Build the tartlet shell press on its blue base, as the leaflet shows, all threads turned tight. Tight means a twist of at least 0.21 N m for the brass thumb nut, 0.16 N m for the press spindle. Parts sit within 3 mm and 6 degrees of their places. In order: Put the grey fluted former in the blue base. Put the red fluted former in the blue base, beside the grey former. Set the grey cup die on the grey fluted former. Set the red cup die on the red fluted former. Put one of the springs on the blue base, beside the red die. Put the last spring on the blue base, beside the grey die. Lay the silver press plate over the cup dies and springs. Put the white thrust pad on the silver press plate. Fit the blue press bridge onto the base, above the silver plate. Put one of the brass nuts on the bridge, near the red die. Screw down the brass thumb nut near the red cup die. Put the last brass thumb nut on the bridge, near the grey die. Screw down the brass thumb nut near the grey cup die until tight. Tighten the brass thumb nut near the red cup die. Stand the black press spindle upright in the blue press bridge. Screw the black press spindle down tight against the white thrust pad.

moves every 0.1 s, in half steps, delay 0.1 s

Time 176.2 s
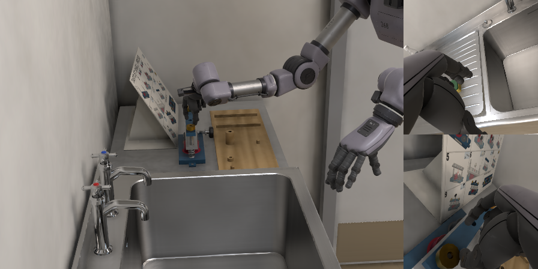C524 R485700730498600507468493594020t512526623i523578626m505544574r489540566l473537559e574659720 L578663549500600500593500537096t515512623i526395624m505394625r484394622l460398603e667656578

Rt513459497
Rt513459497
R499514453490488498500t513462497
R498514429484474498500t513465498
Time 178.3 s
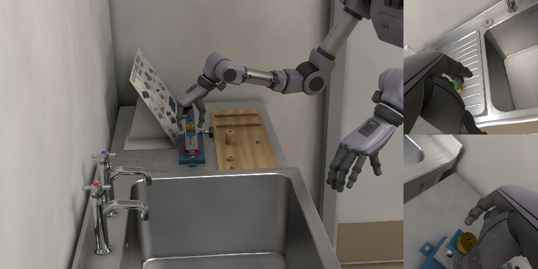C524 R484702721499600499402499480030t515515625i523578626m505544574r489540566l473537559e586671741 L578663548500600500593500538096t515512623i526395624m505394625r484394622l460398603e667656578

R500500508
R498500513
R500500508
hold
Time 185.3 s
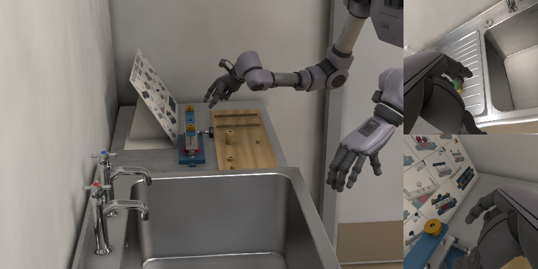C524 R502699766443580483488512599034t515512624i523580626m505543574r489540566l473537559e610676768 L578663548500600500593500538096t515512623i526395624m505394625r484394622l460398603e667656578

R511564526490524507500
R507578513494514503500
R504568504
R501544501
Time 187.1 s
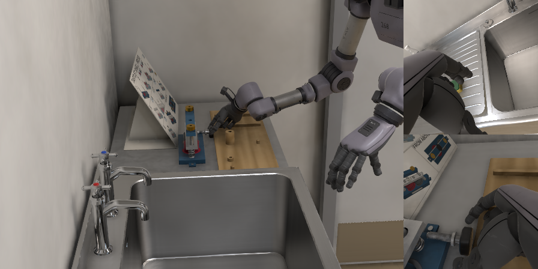C524 R503729771437576485502521598034t515513624i523580626m505543574r489540566l473537559e613678764 L578663548500600500593500538096t515512623i526395624m505394625r484394622l460398603e667656578

hold
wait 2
Rt500501500i500498500
R499500501t500505500i499495500
hold
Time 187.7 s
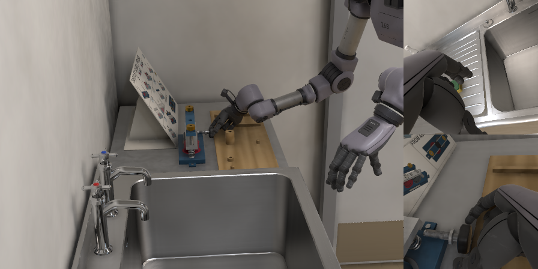C524 R503730771437576485502521598032t515514624i523578626m505543574r489540566l473537559e613678764 L578663548500600500593500538096t515512623i526395624m505394625r484394622l460398603e667656578

Rt500504500i499495500
Rt500504500i499495500
Rt500504500i499495500
Rt501500500i500499500
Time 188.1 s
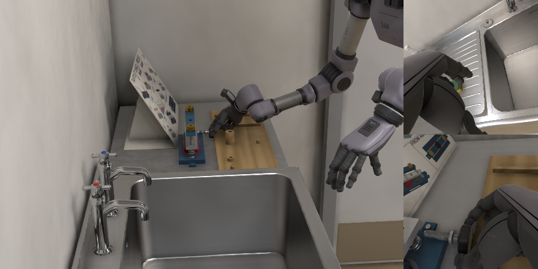C524 R503730771437576485502521598025t515518625i523573626m505543574r489540566l473537559e613678764 L578663548500600500593500538096t515512623i526395624m505394625r484394622l460398603e667656578

Rt501506499i500493499m500500499r500500499
Rt501514497i499486496m500500497r500500497l500500498
Rt501521495i498480494
Rm500500497r500500497l500500497
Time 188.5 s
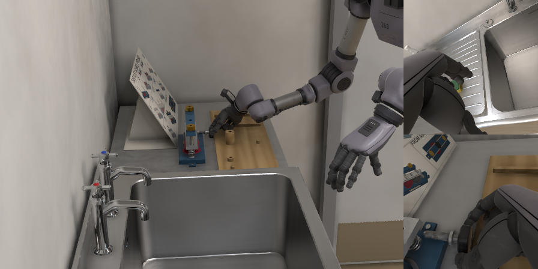C524 R503730771437576485502521598023t514519624i523571625m505543572r489540564l473537558e613678764 L578663548500600500593500538096t515512623i526395624m505394625r484394622l460398603e667656578

Rt503521496i498480495m500500497r500500497
Rm500500497l500500498
Rm500500497r500500497l500500498
hold
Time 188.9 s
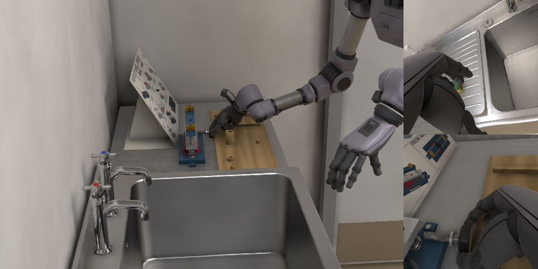C524 R503730771437576485502521598022t513520624i523571626m505543568r489540560l473537555e613678764 L578663548500600500593500538096t515512623i526395624m505394625r484394622l460398603e667656578

R500500500t504520496i498480494m500500497r500501497l500501498
R500490500
R501480499m500500497r500501498l500501498
R513480502
R524484505
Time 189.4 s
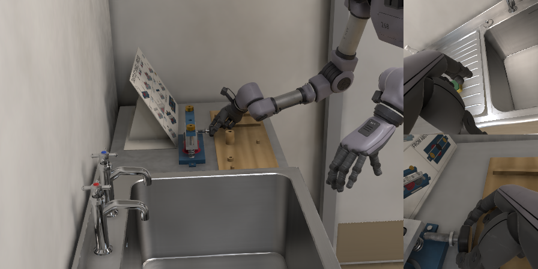C524 R504727771437576485502521598022t513520624i523571626m505544565r488542557l473538552e615678766 L578663548500600500593500538096t515512623i526395624m505394625r484394622l460398603e667656578

R530482505m500501499r500501499l500501499
R531474503
R527454502
R521434502
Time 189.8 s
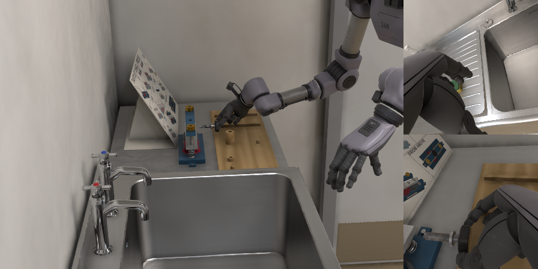C524 R510722772437576485502521598023t513520624i523571626m505544563r488542556l472539551e621677771 L578663548500600500593500537096t515512623i526395624m505394625r484394622l460398603e667656578

R513422499504496499500
R509418494510490496500t505520496m500501499l500501499
R497438489519484493500
R489464486526478492500
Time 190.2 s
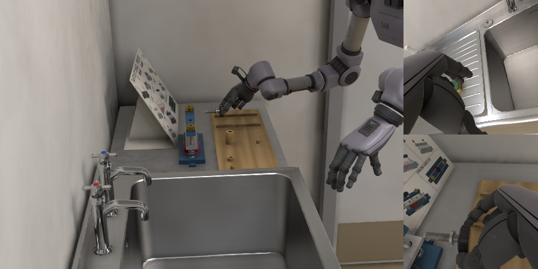C524 R513705771439578486497516599023t514520624i523571626m505545563r488543556l472540551e621676775 L578663548500600500593500538096t515512623i526395624m505394625r484394622l460398603e667656578

R483478483526476492500
R482482484526478492500
R482484484526478492500
R483484483526476492500
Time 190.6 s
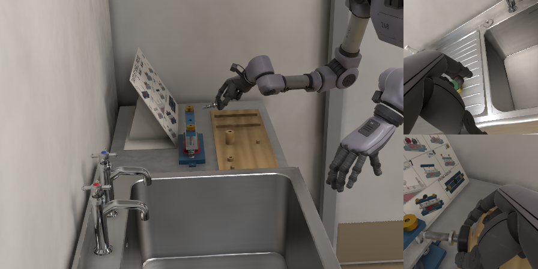C524 R510700768446584492480497598024t515520624i523571626m505545562r488543556l472540550e618677769 L578663548500600500593500538096t515512623i526395624m505394625r484394622l460398603e667656578

R483484483527476491500
R483484486527478491500
R483482483526476492500
R485484484526478492500
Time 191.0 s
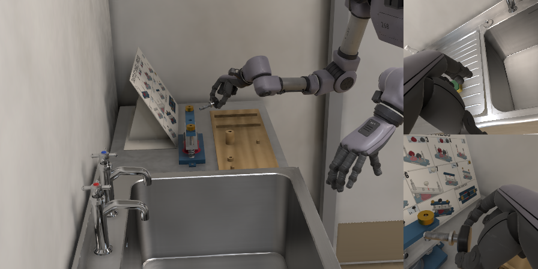C524 R507697765453589501462479590024t515520624i523571626m505545562r488543556l472540550e615678764 L578663548500600500593500538096t515512623i526395624m505394625r484394622l460398603e667656578

R485484484526478492500
R483484483526476492500
R483484483526476492500
R483486483526478492500
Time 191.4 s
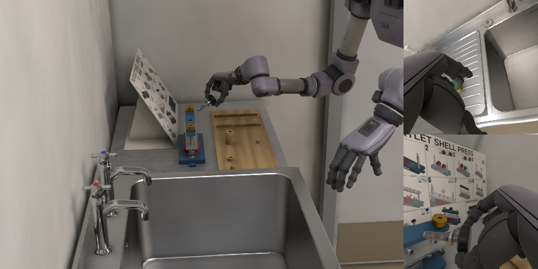C524 R503694762458590511445466576024t515520624i523571626m505545562r488543556l472540550e613679760 L578663548500600500593500538096t515512623i526395624m505394625r484394622l460398603e667656578

R483484483526476492500
R485484484526476492500
R485484484526478492500
R483486483526478492500
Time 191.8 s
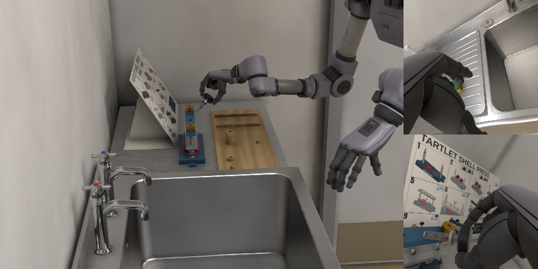C524 R500690758461590522430456557024t515520624i523571626m505545562r488543556l472540550e611679756 L578663548500600500593500538096t515512623i526395624m505394625r484394622l460398603e667656578

R483486483526476492500
R485484484527476491500
R485484484527476491500
R486486483526478492500
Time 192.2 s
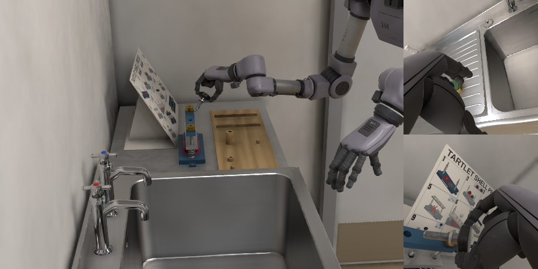C524 R497687755463587534419452534024t515520624i523571626m505545562r488543556l472540550e609679753 L578663548500600500593500538096t515512623i526395624m505394625r484394622l460398603e667656578

R486486483526478492500
R483486483526476492500
R485486484524476491500
R486486486524478491500
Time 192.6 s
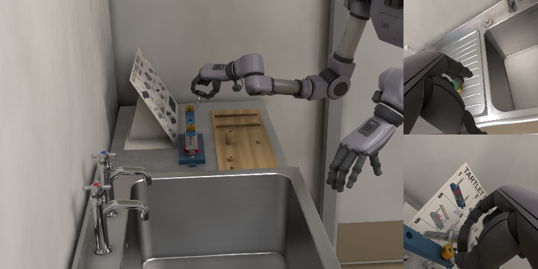C524 R493684752461581544412453509024t515520624i523571626m505545562r488543556l472540550e607679751 L578663548500600500593500538096t515512623i526395624m505394625r484394622l460398603e667656578

R486486483526478492500
R485486481527476491500
R485486484526476492500
R486486486526476492500
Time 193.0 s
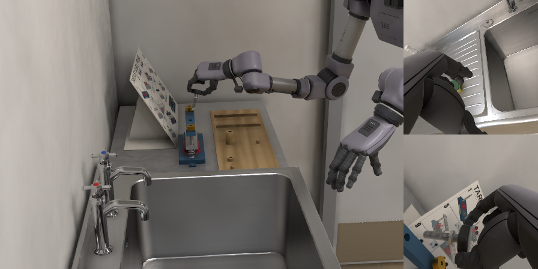C524 R490680748458574552410460484024t515520624i523571626m505545562r488543556l472540550e605679749 L578663548500600500593500538096t515512623i526395624m505394625r484394622l460398603e667656578

R486486486526476492500
R485486484524476491500
R485488484526478489500
R488494484526478492500
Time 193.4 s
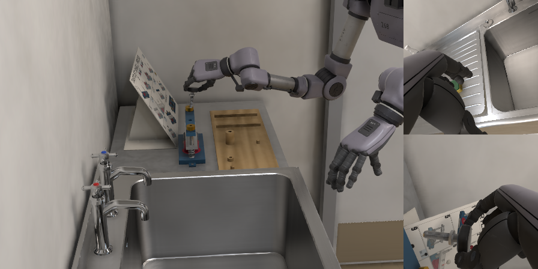C524 R486677745453566558412472461024t515520624i523571626m505545562r488543556l472540550e602678746 L578663548500600500593500538096t515512623i526395624m505394625r484394622l460398603e667656578

R490520487521480493500
R492548491517486495500
R496552496510492496500
R499540499
